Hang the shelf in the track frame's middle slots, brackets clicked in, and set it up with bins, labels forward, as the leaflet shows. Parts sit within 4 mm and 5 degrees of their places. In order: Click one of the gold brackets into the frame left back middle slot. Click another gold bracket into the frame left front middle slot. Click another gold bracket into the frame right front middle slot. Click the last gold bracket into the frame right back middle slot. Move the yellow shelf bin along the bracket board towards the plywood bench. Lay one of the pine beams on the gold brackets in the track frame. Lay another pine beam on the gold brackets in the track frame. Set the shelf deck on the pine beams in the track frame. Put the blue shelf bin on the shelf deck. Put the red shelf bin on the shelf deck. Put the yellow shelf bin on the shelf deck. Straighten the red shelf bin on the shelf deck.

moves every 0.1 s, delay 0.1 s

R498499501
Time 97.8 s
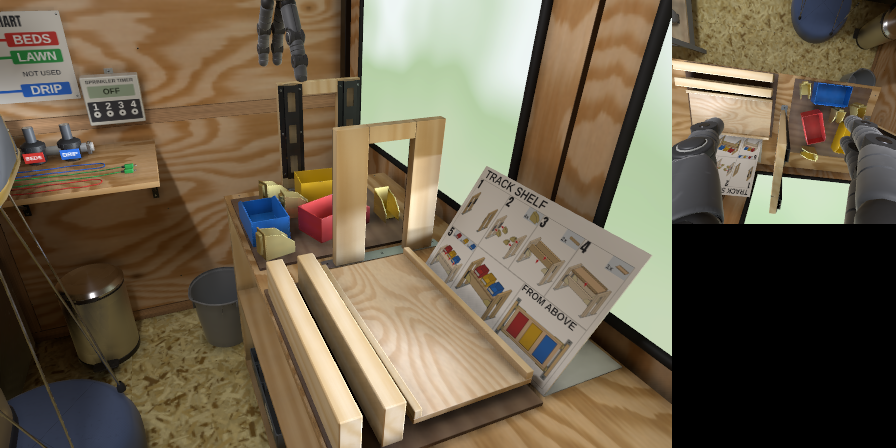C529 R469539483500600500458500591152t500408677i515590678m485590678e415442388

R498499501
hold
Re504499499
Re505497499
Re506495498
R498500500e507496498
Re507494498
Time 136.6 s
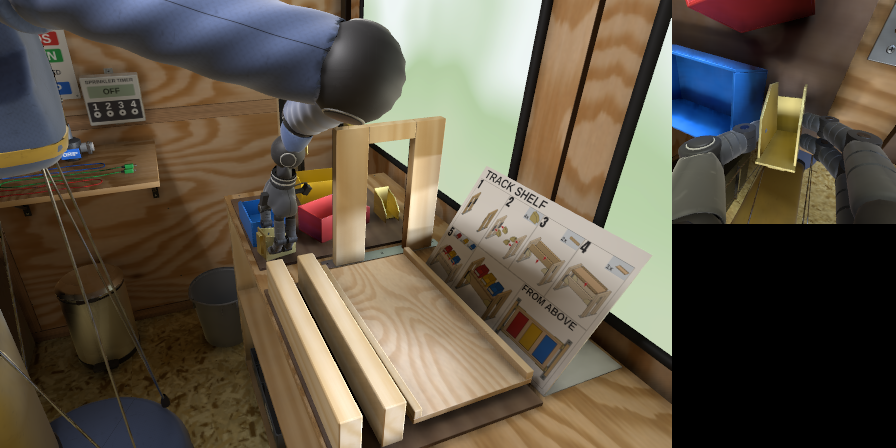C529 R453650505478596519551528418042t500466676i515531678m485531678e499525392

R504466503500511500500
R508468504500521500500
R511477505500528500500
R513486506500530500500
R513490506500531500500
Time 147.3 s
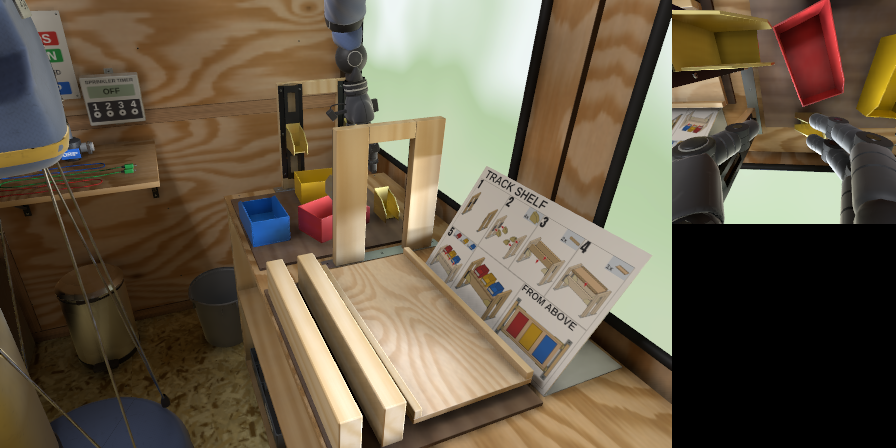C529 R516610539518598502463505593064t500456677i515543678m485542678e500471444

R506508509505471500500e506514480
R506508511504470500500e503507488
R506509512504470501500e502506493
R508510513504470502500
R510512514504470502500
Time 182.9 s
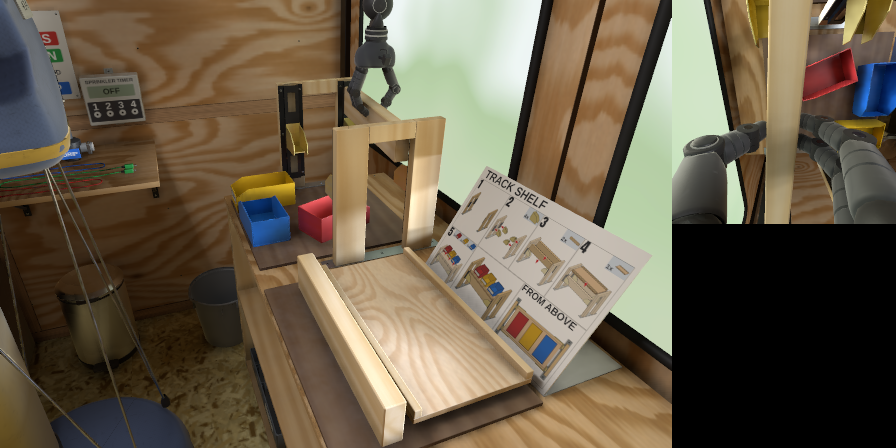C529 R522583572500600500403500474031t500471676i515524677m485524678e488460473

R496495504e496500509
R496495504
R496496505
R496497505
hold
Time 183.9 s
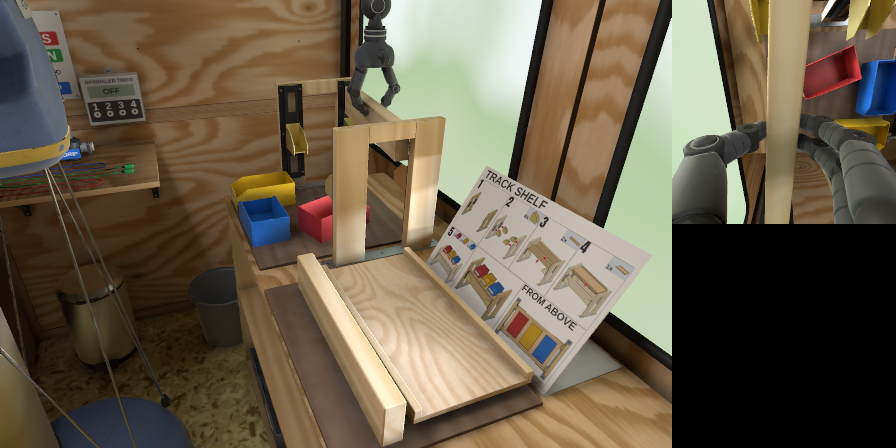C529 R522583574504600502404505473031t500471676i515524677m485524678e488459473

R506494504503495489500
R506495504503495488500
R504497503503495489500
R503500502502496491500
R500503501500498495500
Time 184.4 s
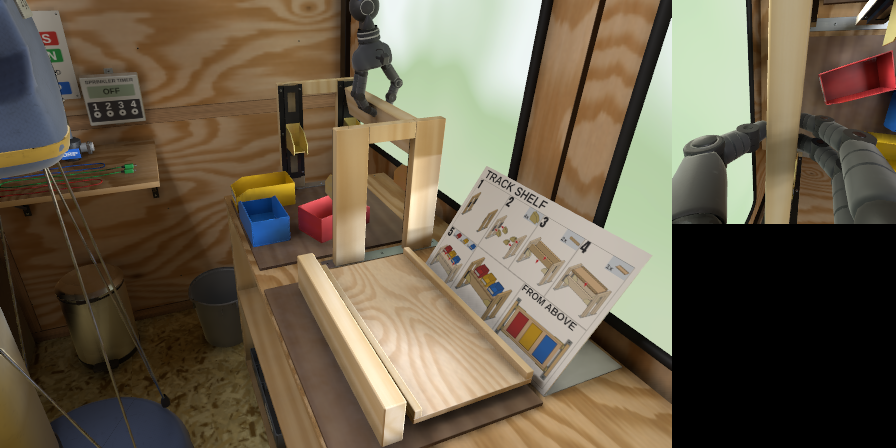C529 R526583575523597507409524465031t500471676i515524677m485525678e488456471

R497506500
R495506500
R494505499
R495502499
R496500500501500500500
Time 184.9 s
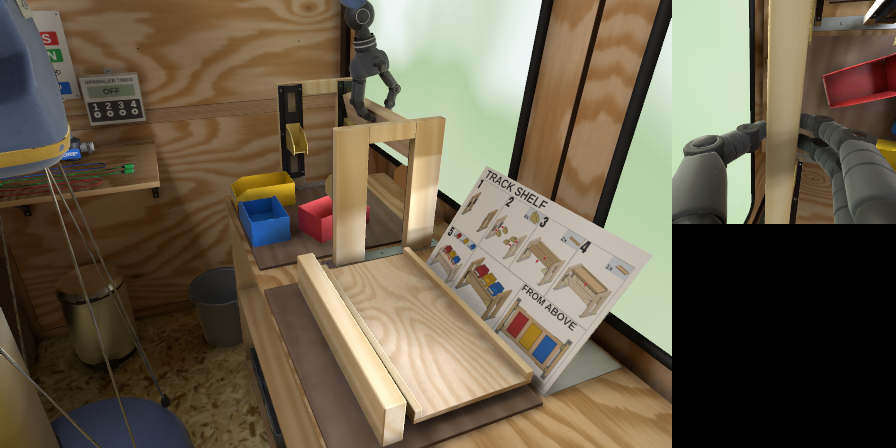C529 R525588575524597507410525465031t500471676i515524677m485525678e488458472

R496500500502500500500
R496501498502500500500
R495500497
R494500497501500500500e501503500
R494499498500500501500e500502501
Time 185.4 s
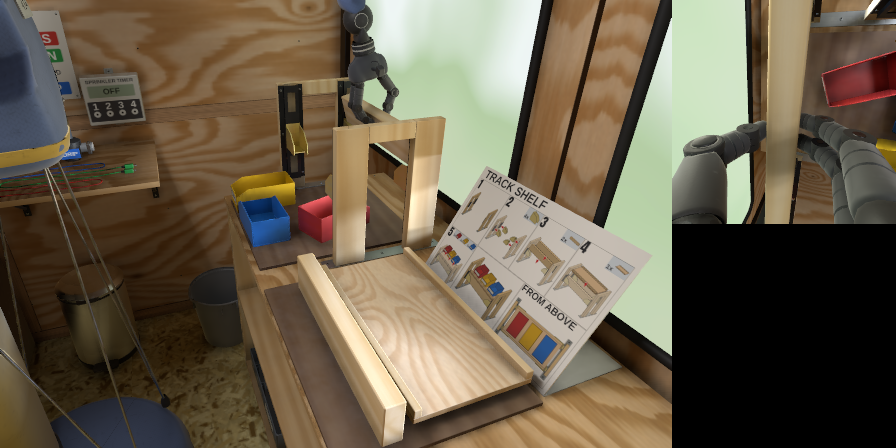C529 R524590574523597509410525465031t500471676i515524677m485525678e489459469

R495499498500500502500e501506503
R499501501498500505500e500511507
R503504502497500509500
R505506503496500511500
R506506503496500511500
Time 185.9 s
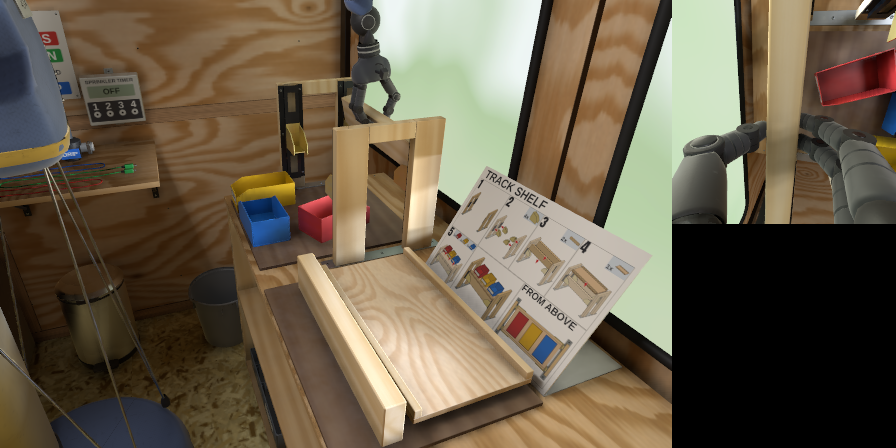C529 R525592574512599505407513464031t500470676i515524677m485524678e489463473

R505505503496500509500
R504502503497500508500
R502498502498500505500
hold
hold
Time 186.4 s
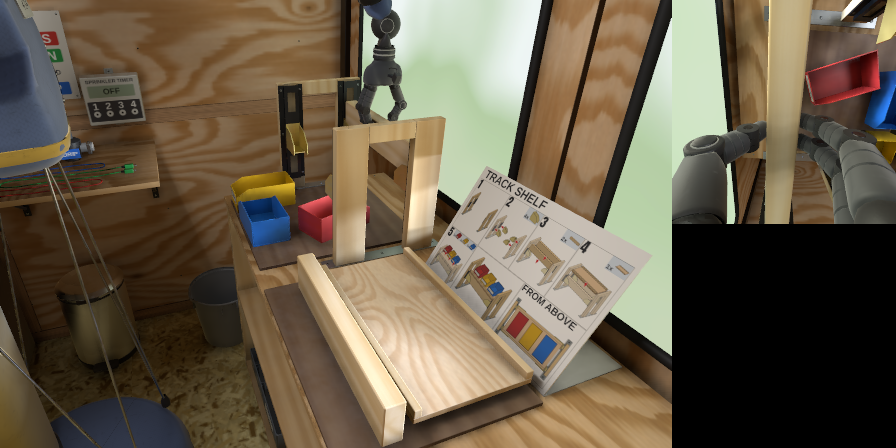C529 R527595576500600500407500464031t500471676i515524677m485524678e487468479

hold
hold
R498502500
R498508500
R498511500
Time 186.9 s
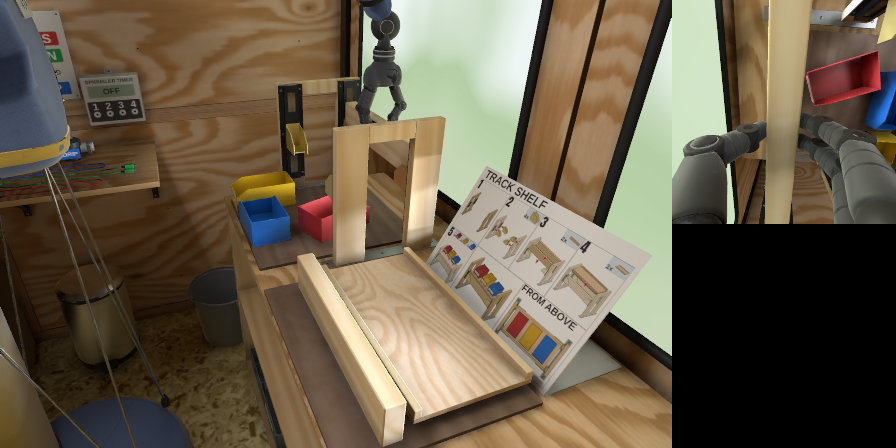C529 R527597575500600500407501464031t500471676i515524677m485524678e487470480

R499510500
R498511500e498513508
R498511500e497511509
R498509500
R498505500
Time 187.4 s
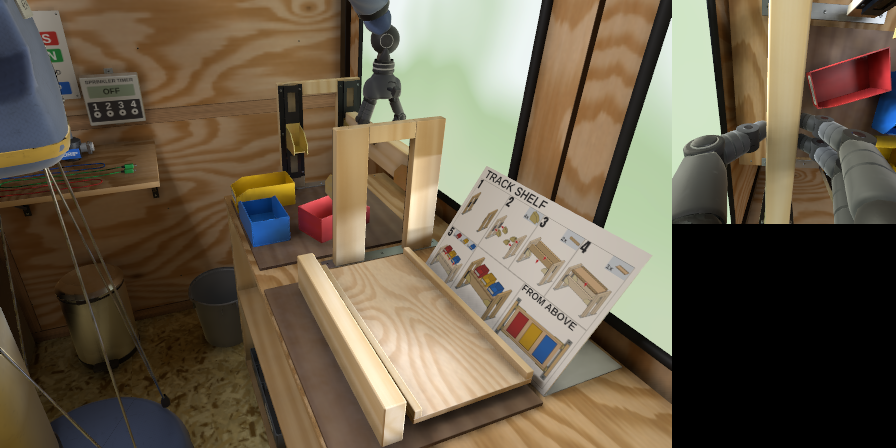C529 R528605576500600500407500464031t500471676i515524677m485524678e487474481

R498501500
hold
hold
R498502500t500515495i500487496m500486495
R498501500t500501500i500499500m500499500
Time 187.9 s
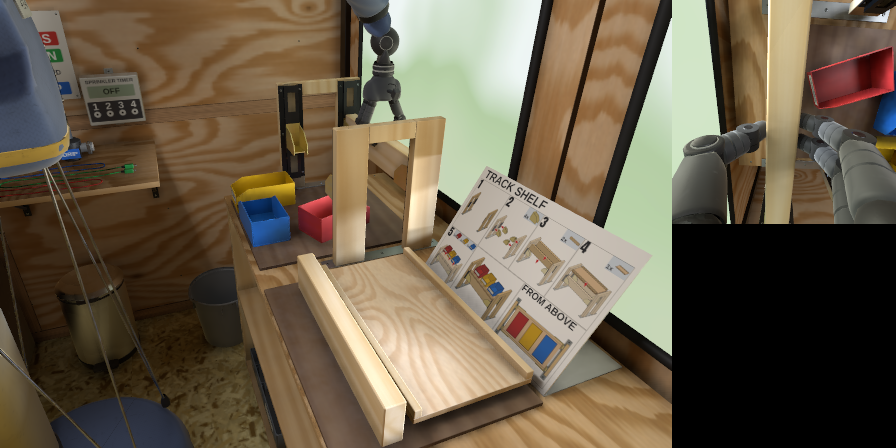C529 R528605576501600500407501464032t500470676i515524677m485524677e487475482

Rt500499500i500501500m500502500
Rt500498500i500503500m500503500
Rt500497500i500504500m500504500
Rt500492500i500511500m500511500
Rt500490500i500511500m500511500
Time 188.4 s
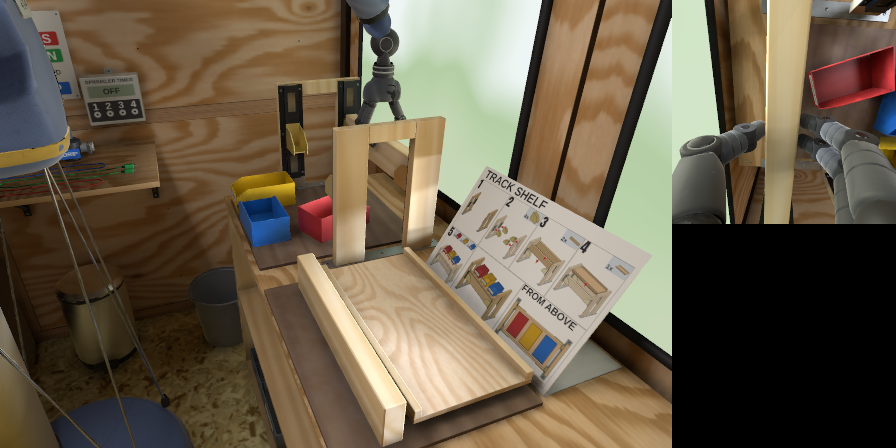C529 R528606576500600501407501464042t500465676i515529678m485530678e487475482

Rt500494500
R497497499t500499500i500504500m500504500
hold
hold
hold
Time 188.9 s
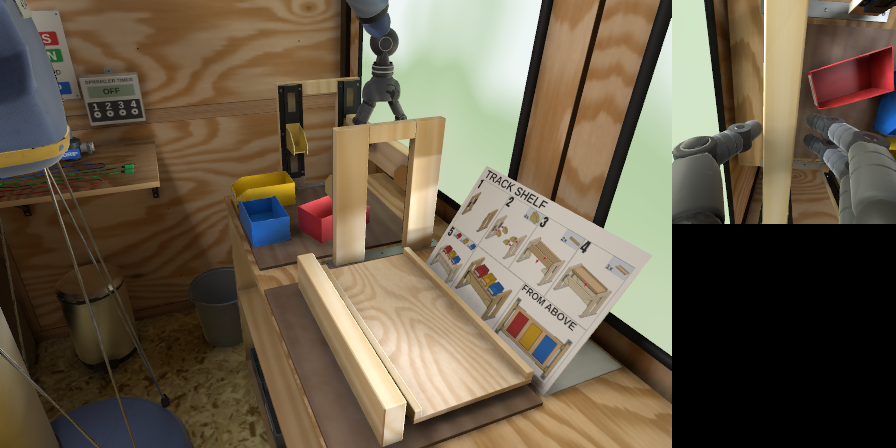C529 R527605575501600501407501464055t500460676i515538678m485538678e487475481

R498485500
R498471498t500499500i500502500m500502500
R496460487
R492459474
R490462461
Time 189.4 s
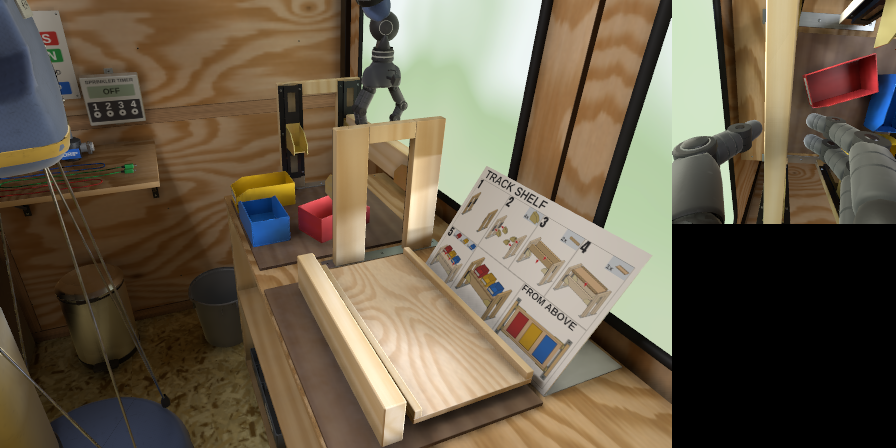C529 R526591570501600501407501464057t500459676i515539677m485539678e489464472

R489469452e511471454
R488473448e510474451
R487473448
R486473448
R487473449
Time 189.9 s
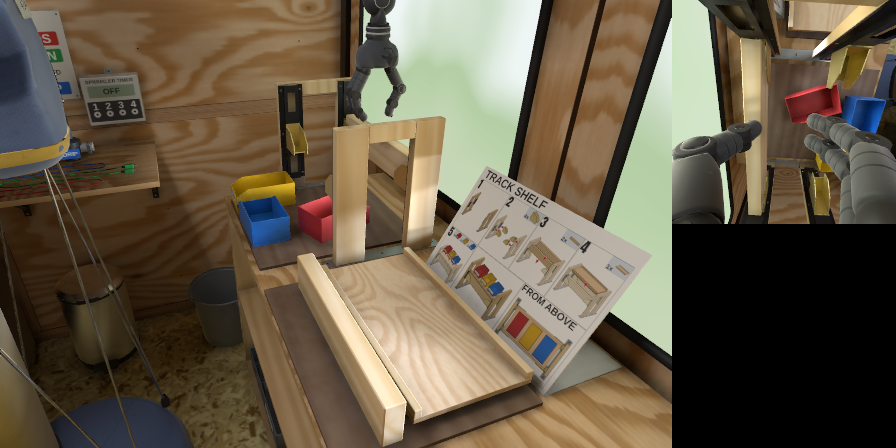C529 R519576542501600501407502464058t500459676i515539677m485540678e494448442

R487473448
R487473448499500500500e499481449
R486475448e497483450
R485478447e496487449
R484484445e496493447
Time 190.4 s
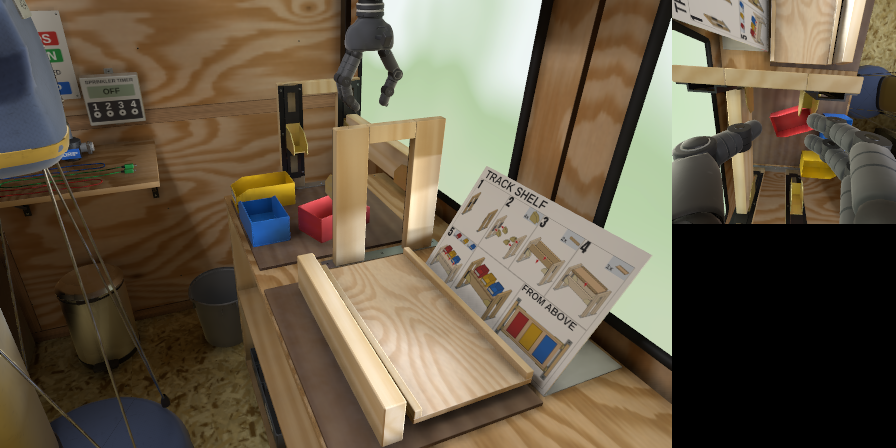C529 R512563514502600502407502464058t500459676i515539677m485540678e493438412

R483491444e495498446
R484502444e496505447
R486513445e497512450
R490524448e498518455
R493532452e499523460
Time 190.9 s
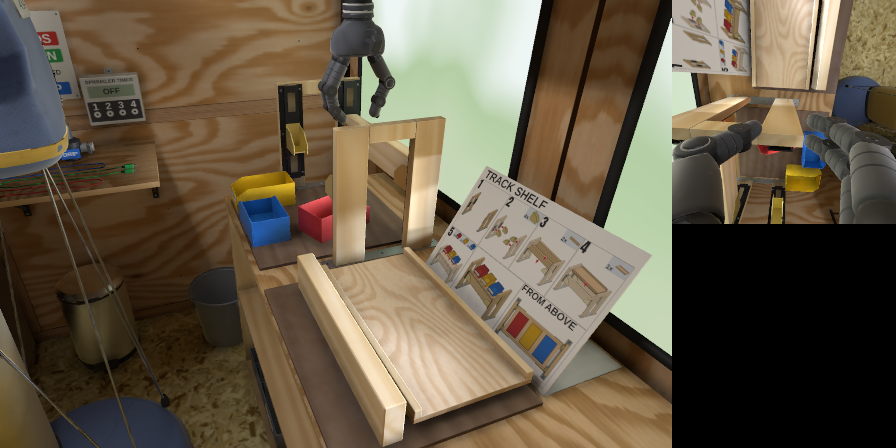C529 R504567484501600502407502464058t500459676i515539677m485540678e490441383

R494535455e499525462
R494535455e497526462
R495536454e495526460
R494536454
R494535454
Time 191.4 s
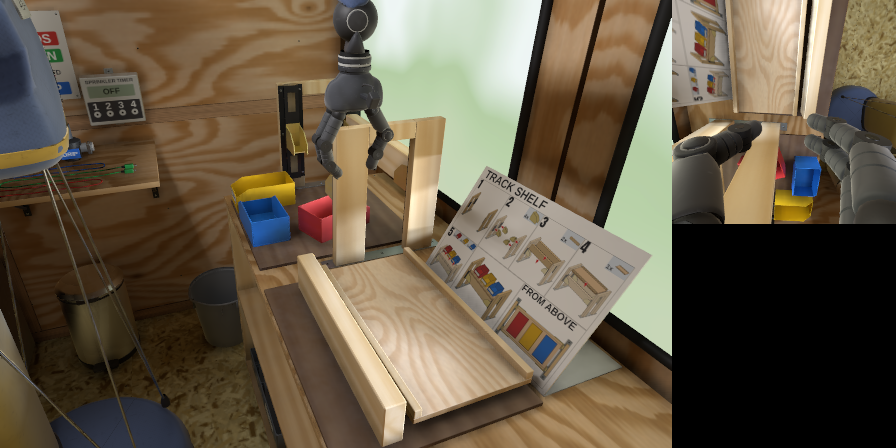C529 R502588459500600501407501464058t500459676i515539677m485540678e488455362

R494535455
R495535455e488526463
R495536455e486525464
R495536454e484527464
R494535455e482529463
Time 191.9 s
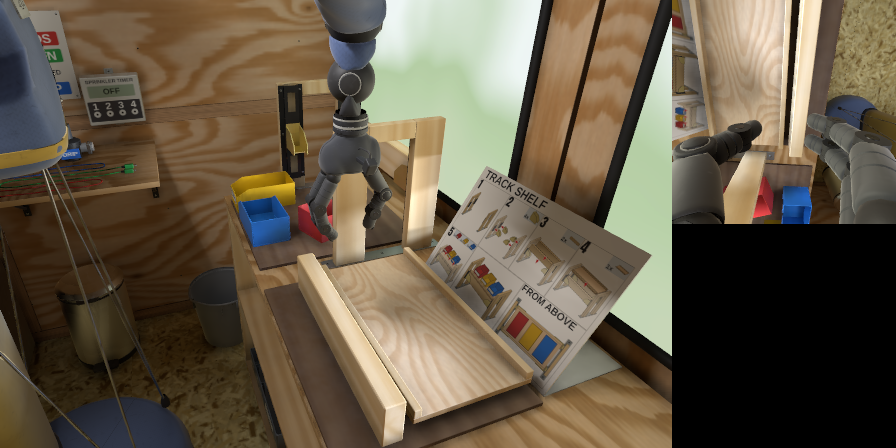C529 R499608434500600501407500464058t500459676i515539677m485540678e480469341

R495530460e481534464
R495525466499500499500e481537466
R496517476e485529475
R498509487e490517485
R499503495
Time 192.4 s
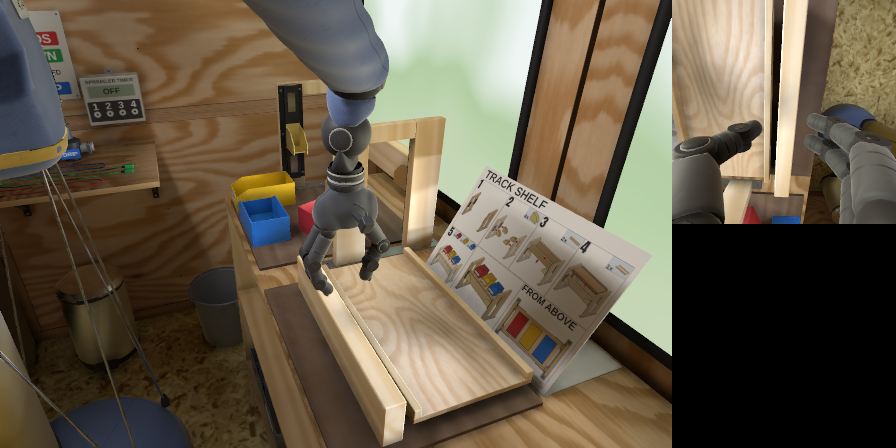C529 R498621418501600501407501464058t500459676i515539677m485540678e472483327

hold
R498498501
hold
hold
hold
hold
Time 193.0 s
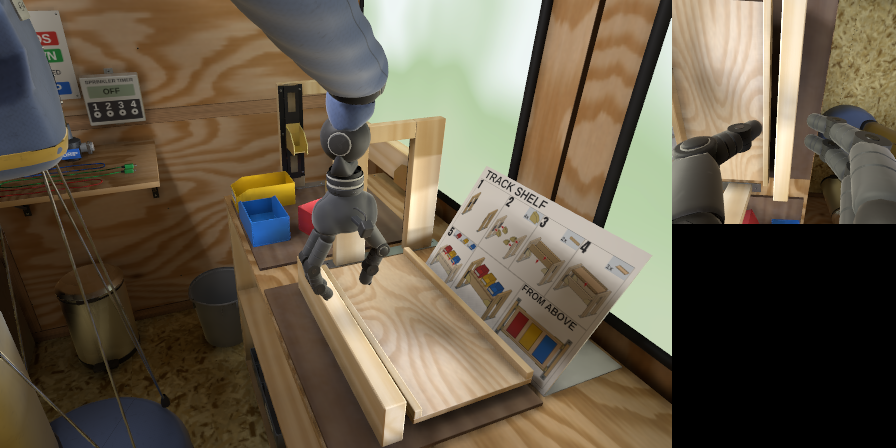C529 R498621418501600501407501464058t500459676i515539677m485540678e472484326

hold
R499499501
hold
R499499501
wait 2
R495509504e503510503
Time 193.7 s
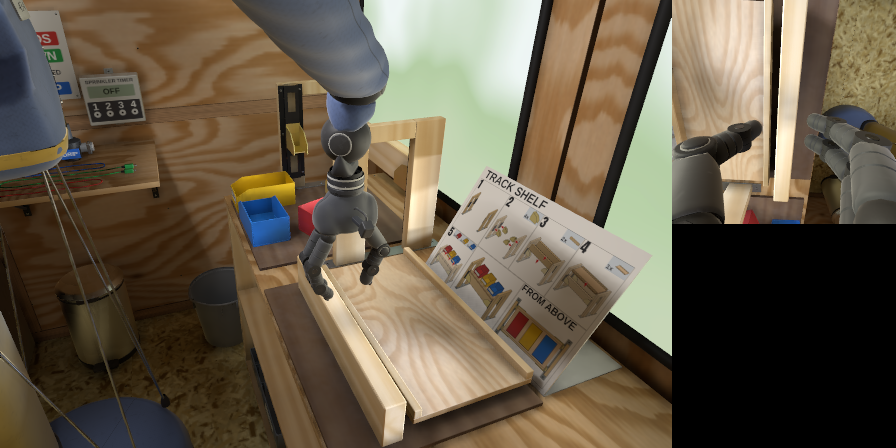C529 R498621418501600501407501464058t500459676i515539677m485540678e472484327

R492521506500501501500e506517506
R493528505
R498529503
R499529501
R498529500t500503500i500497500m500496500
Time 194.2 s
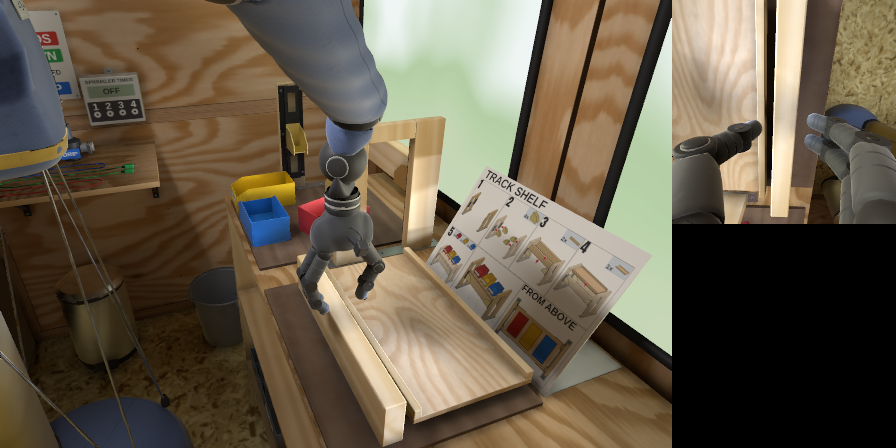C529 R496635420499600500406499465058t500459676i515539677m485540678e477491332

R498522500t500504500i500496500
R498515500m500496500e499514498
R498507500t500504500i500496500m500496500e497512497
R498501499t500504500i500496500m500496500e497506496
Rt500504500i500496500m500496500
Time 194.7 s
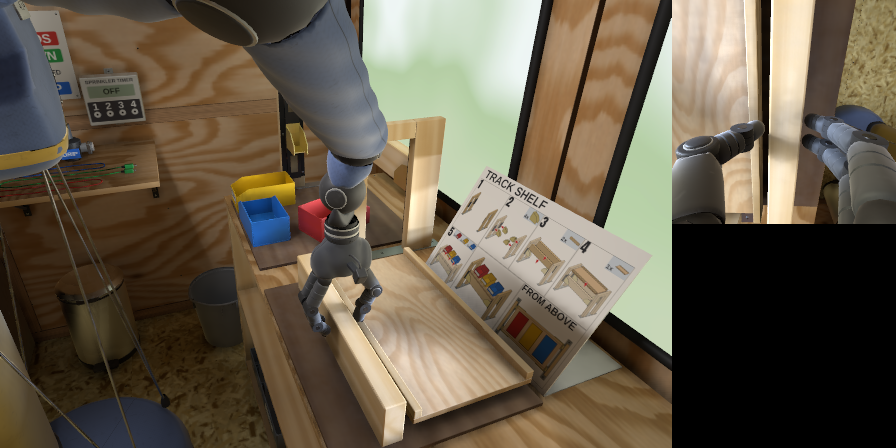C529 R496644420500600501406500465049t500464676i515535678m485535678e478496333

Rt500504500i500496500m500496500
Rt500504500i500496500m500496500
Rt500504501i500496501m500496501
Rt500504501i500496501m500496501
Rt500504500i500496500m500499500
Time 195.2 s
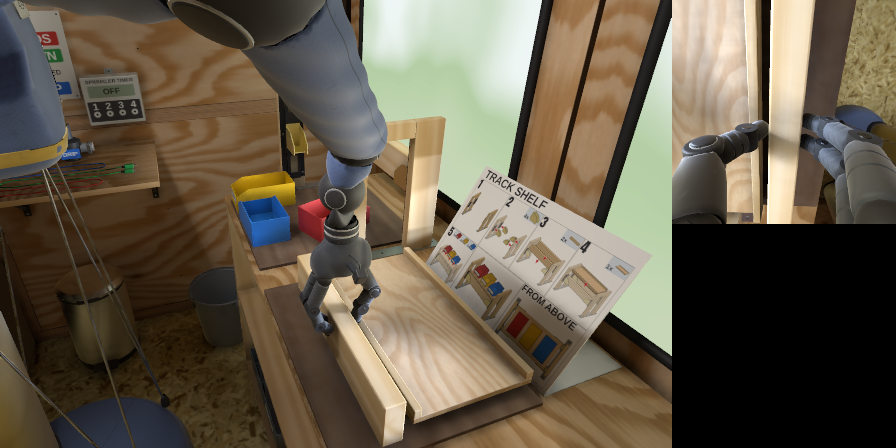C529 R496644420500600501406500465037t500470677i515530678m485530678e477496333

Rt500502500i500500499m500501500
Rt500512496i500491497m500490497
R499497500t500524491i500482494m500480494
R499485500t500532485i500474491m500472490e493503491
R498470502m500474490e489502486
R493460510t500532485i500474491m500474490e494494491
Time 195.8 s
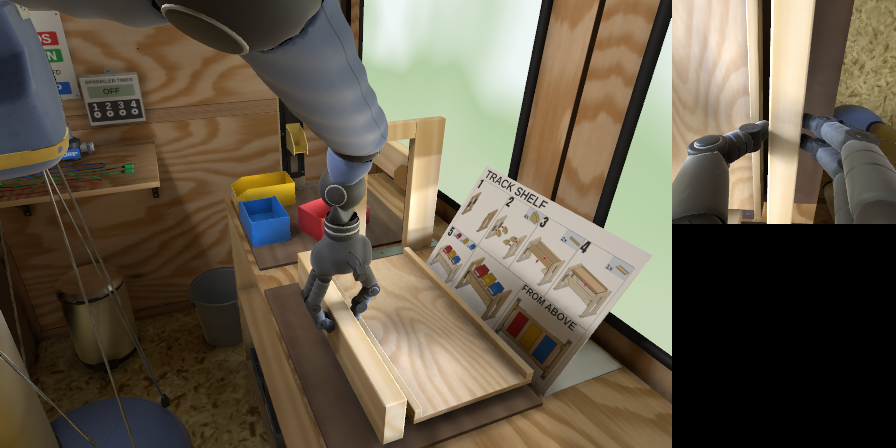C529 R496639420500600501406500465031t500473676i515527678m485528678e475496330

R488457520t500531486e502489501
R483464533e512491516
R479475542e520494528
R476482545e524494536
R475484545e523494537
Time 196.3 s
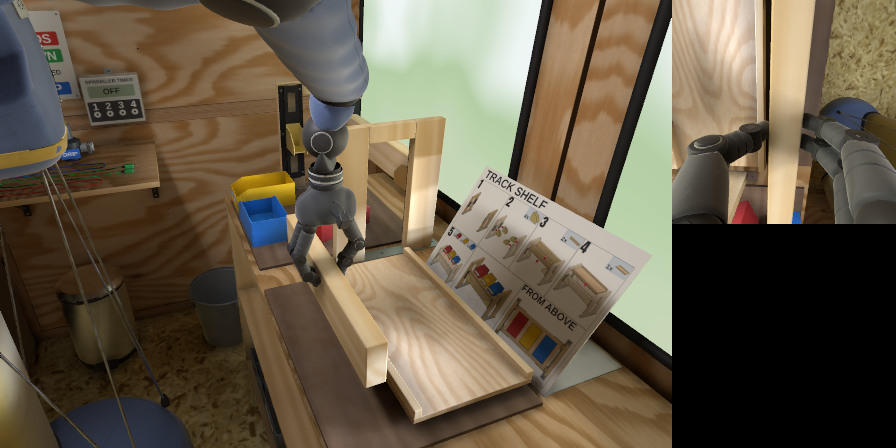C529 R487624437500600501406500465031t500474676i515527678m485528678e482492340

R475483544e522494539
R475483544
R477482545
R478481544e518491542
R478480545501500500500
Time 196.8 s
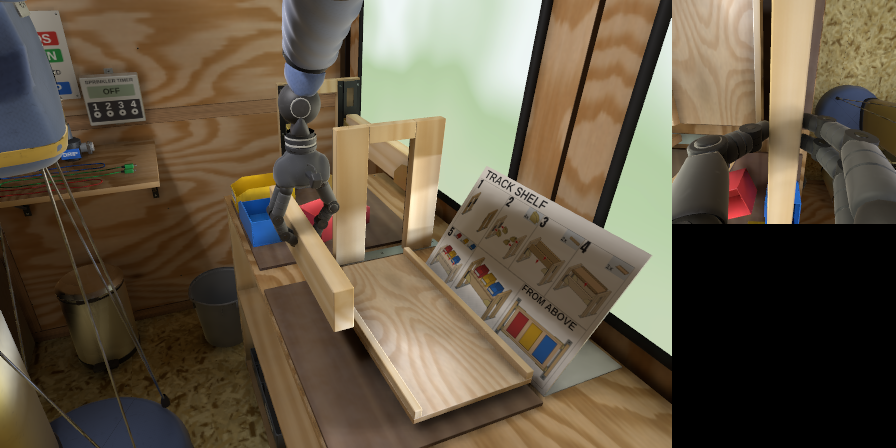C529 R475616461500600500406500465031t500474676i515527678m485528678e495488365

R479480546e515480548
R480479546e513481551
R481478546e510487549
R481478545e508489545
R482478545e506488545
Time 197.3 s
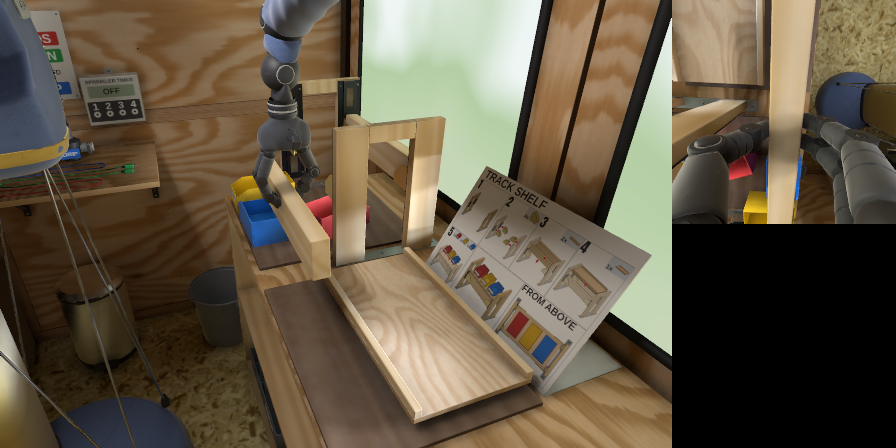C529 R465606485500600500406500465031t500474676i515527678m485528678e502480394

R484479546e504489546
R486479546e502490545
R489478547e500489543
R492479547e499489539
R494480548e495481543
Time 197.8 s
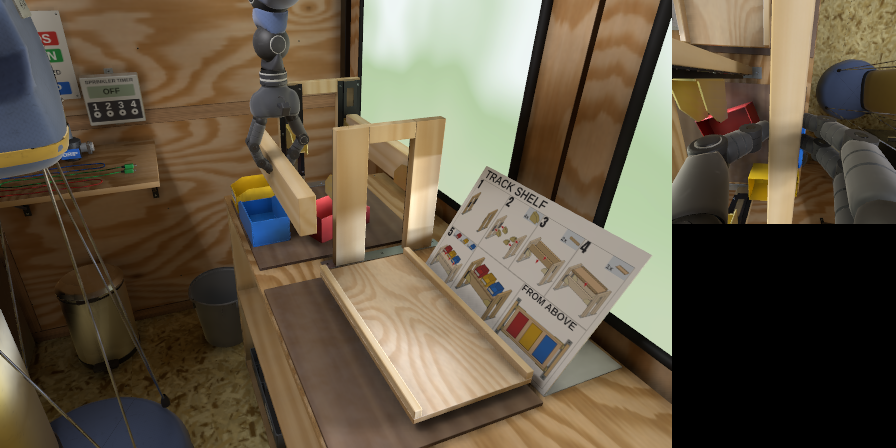C529 R460597511500600500406500465031t500474676i515527678m485528678e503474421

R496480548e494479540
R499480548501500500500e493485537
R501481548e493490534
R504481548e492492534
R506482547e488484537
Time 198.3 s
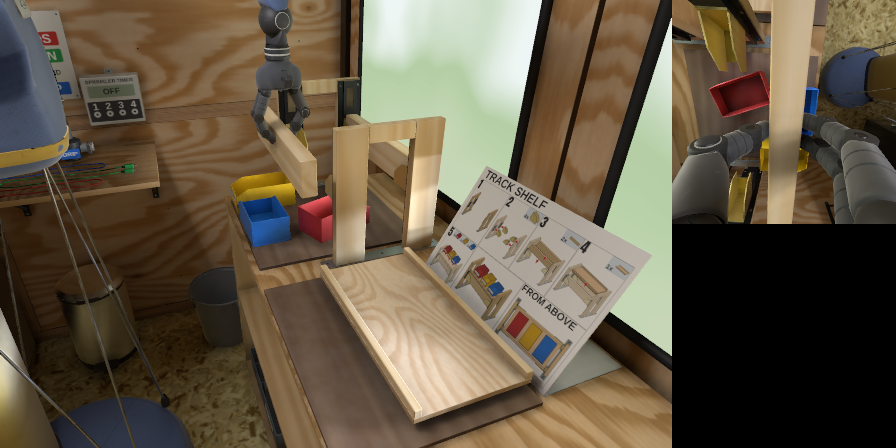C529 R461588537500600500406500465031t500474676i515527678m485528678e499465443

R507482545e485474536
R506484540501500500500e486480531
R504487528e491492521
R502491517e496499511
R500494507e498501506
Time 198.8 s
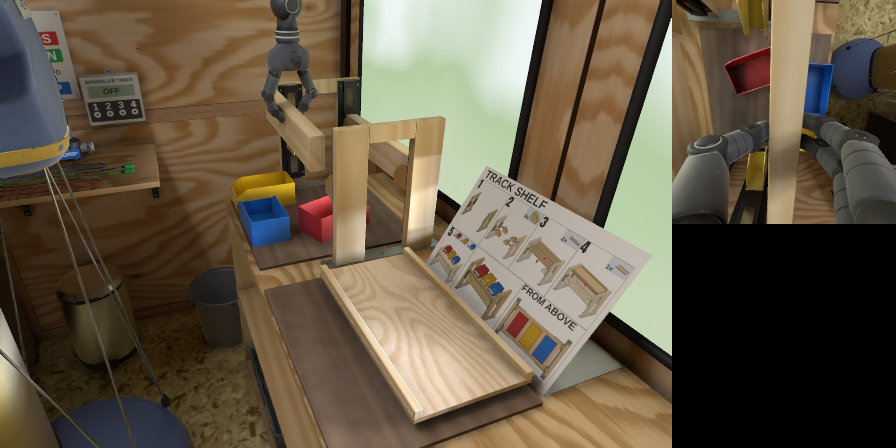C529 R464582555499600501406500465031t500474676i515527678m485528678e493457458

Re500502501
hold
hold
hold
hold
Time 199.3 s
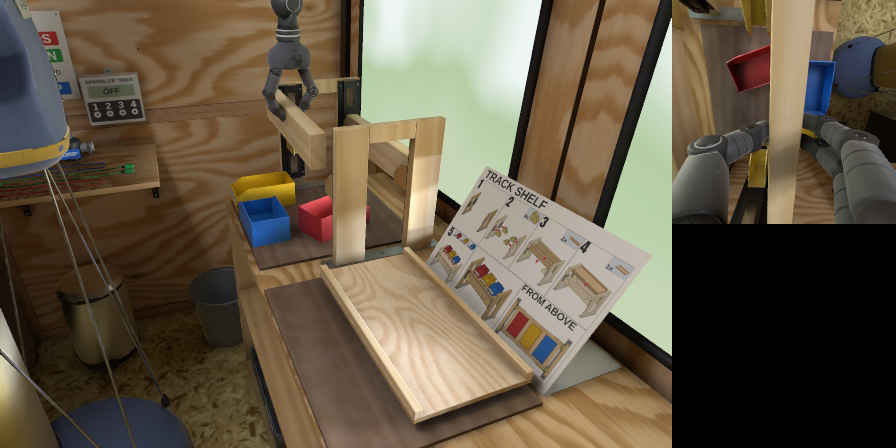C529 R465582556500600501406500465031t500474676i515527678m485528678e493457458

hold
R498497499
hold
hold
hold
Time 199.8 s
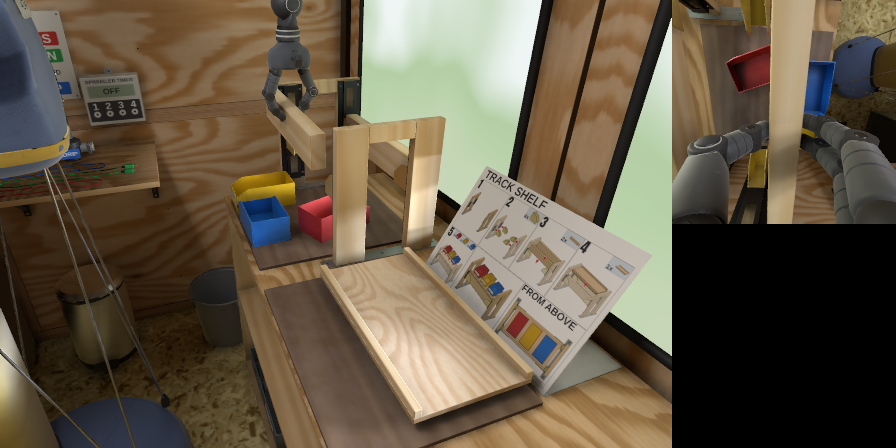C529 R465582555500600501406500465031t500474676i515527678m485528678e493457458

R507499499498502499500
R516500497497504499500
R519500500497506500500
R518499505499506500500
R512499507500505499500
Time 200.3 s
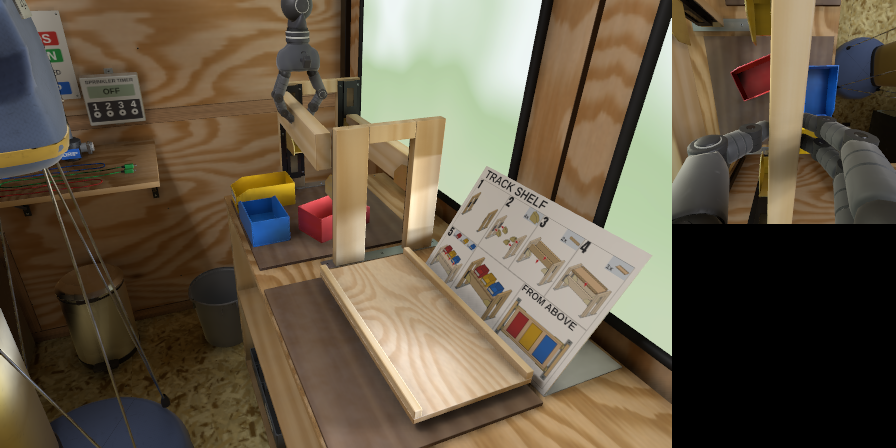C529 R473583555500600498404499472031t500474676i515527678m485528678e493459458

R505498506500503499500
R499496506
R496496506
R496496506e497498507
R496497505
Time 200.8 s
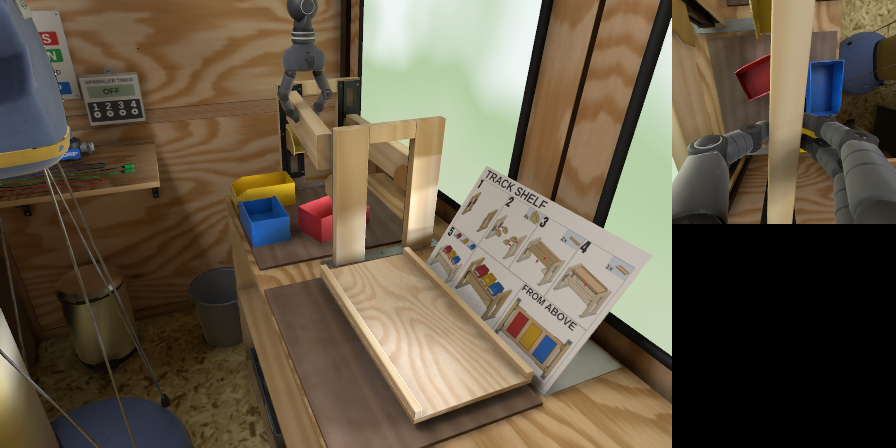C529 R474584558500600498403500475031t500474676i515527678m485528678e492459461

R496496505
hold
hold
hold
R498496501
R499496498
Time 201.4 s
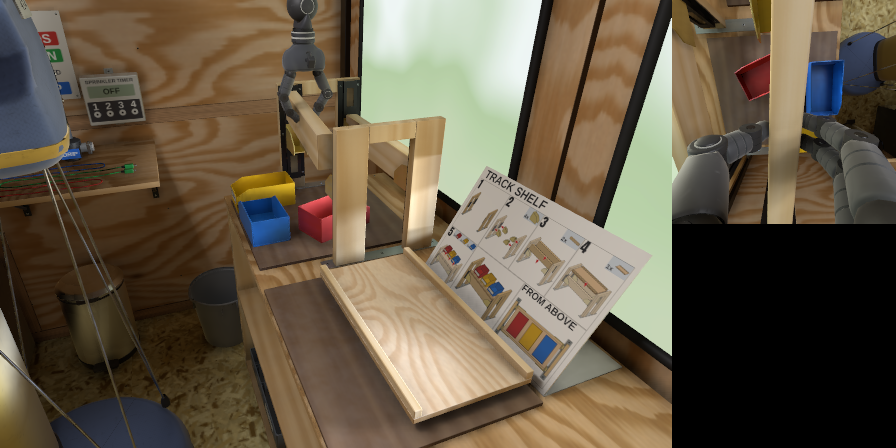C529 R474584558500600498403500475031t500474676i515527678m485528678e492459461

R502496498501499496500
R504496499502497492500
R506495501503495490500
R507495502503494489500
R506495503503495488500
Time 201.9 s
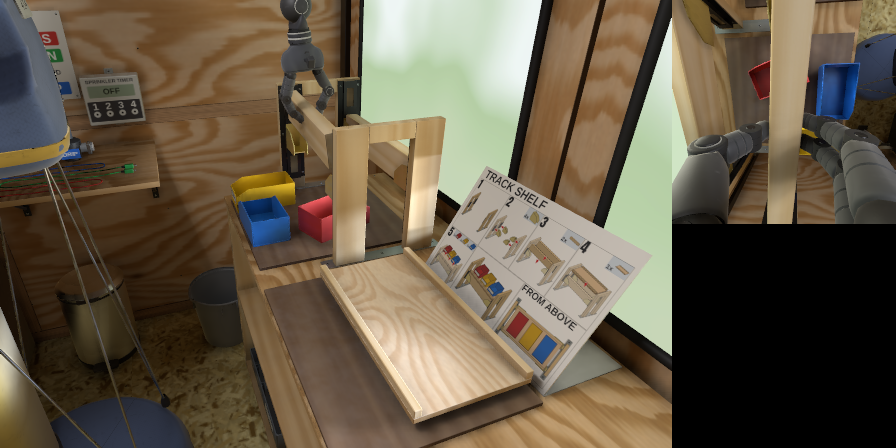C529 R478583558514599502406514469031t500474676i515527678m485528678e491455461

R504497503503495489500
R501502502501497493500
R497506500499499497500
R495507500
R495507499
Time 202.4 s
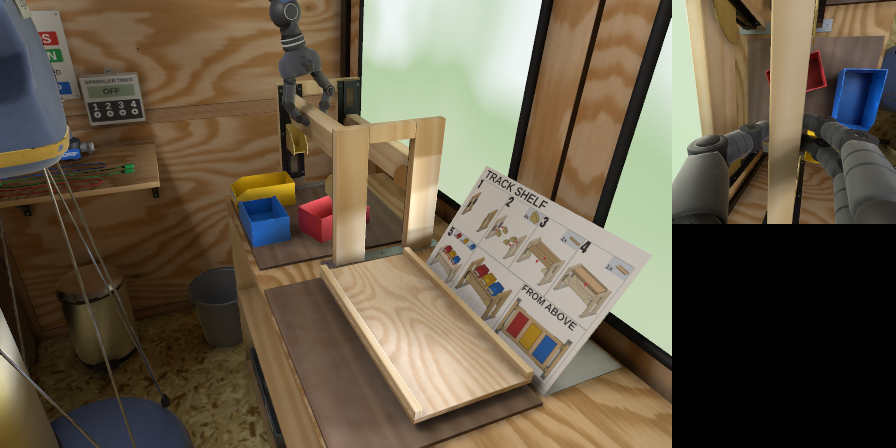C529 R479586559524597505410524465031t500474676i515527678m485528678e490455464

R495504500e500504503
R495501500e500503502
R495499500501500500500e502504498
R496501499502500501500e504506494
R496501498e503504495
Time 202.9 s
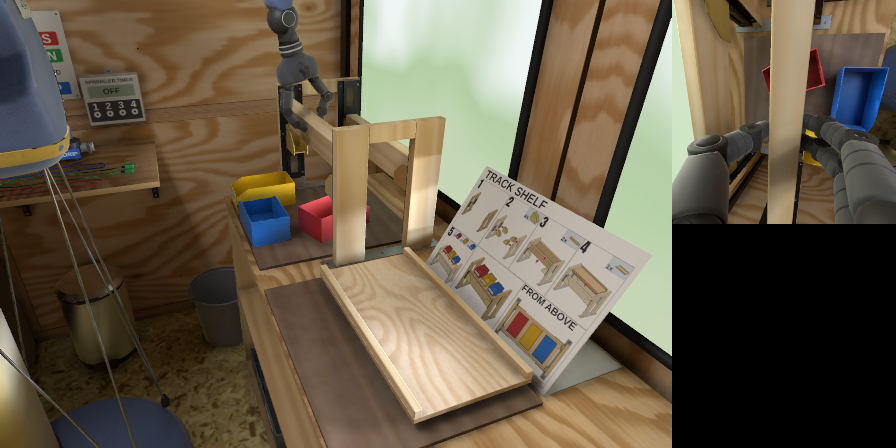C529 R477589559523597506409524465031t500474676i515527678m485528678e491457464

R495500497501500500500e502504497
R494499497e502504498
R494500498500500501500e502504498
R499502500498500505500e503507497
R504504502496500509500
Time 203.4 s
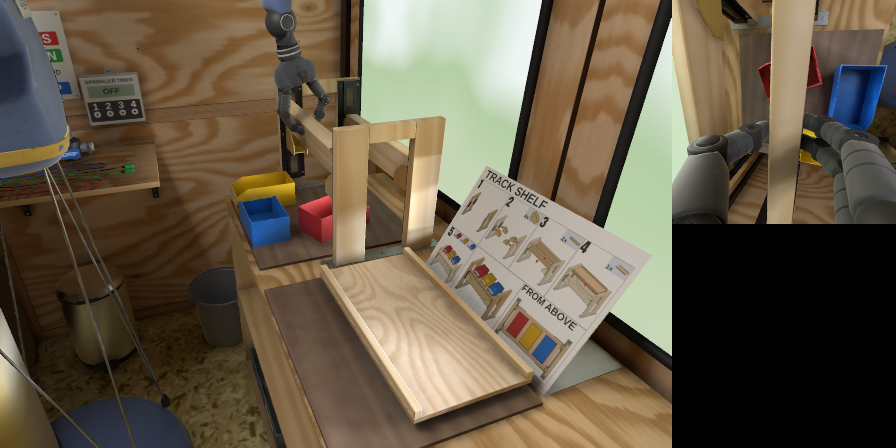C529 R476591558520598506409521465031t500474676i515527678m485527678e492459463

R506505503496500511500
R506505503496500511500
R506504503496500510500
R505503503496500508500
R502500502498500505500
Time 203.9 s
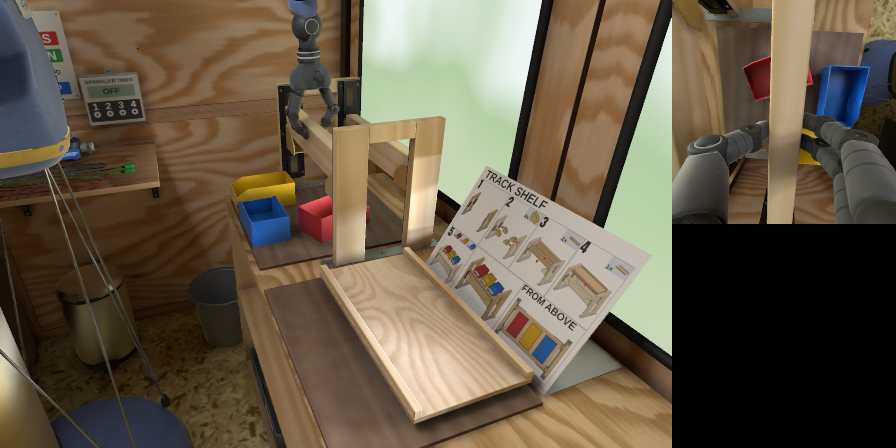C529 R480596559502600499406501465031t500474676i515527678m485528678e493465463

hold
hold
R498502500
R499508501
R499511501e499508507
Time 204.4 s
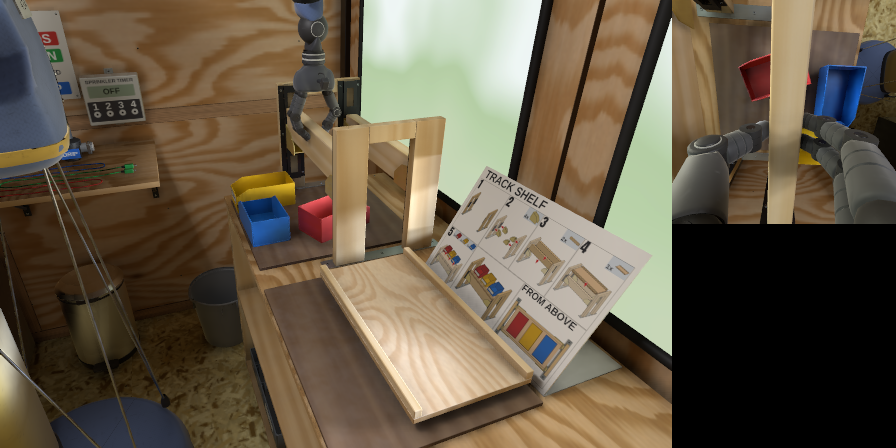C529 R480598559500600498406500465031t500474676i515527678m485528678e494468463

R499511501
R498511500
R498511499
R499508499
R499506500
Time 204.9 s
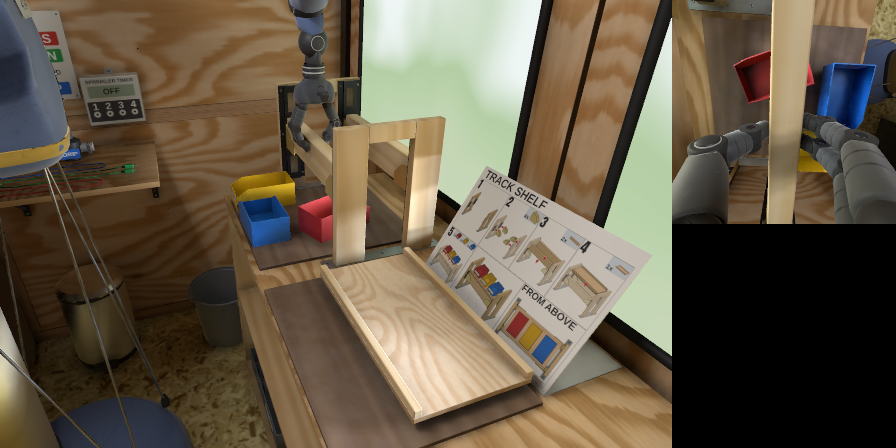C529 R481606559500600498406500465031t500474676i515527678m485528678e494472464

R498502500
hold
hold
hold
R498502501t500520493i500486496m500486496
Rt500498502i500507502m500507502
